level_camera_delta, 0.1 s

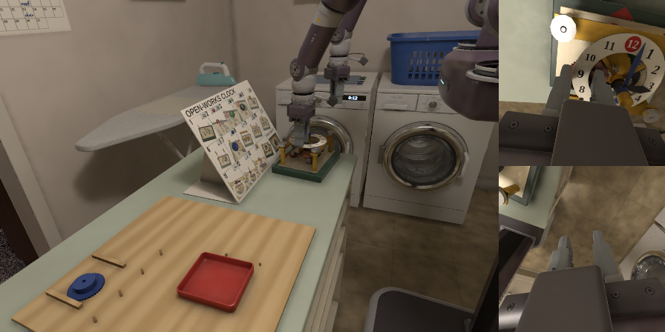R 304 295 1116, 0 100 0, -15 0 99, 29. L 145 365 904, -1 100 1, 52 0 86, 28. Base. Camera 478, -3 44 90, 100 6 0

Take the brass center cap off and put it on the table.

R500500500 L501464500499500500500
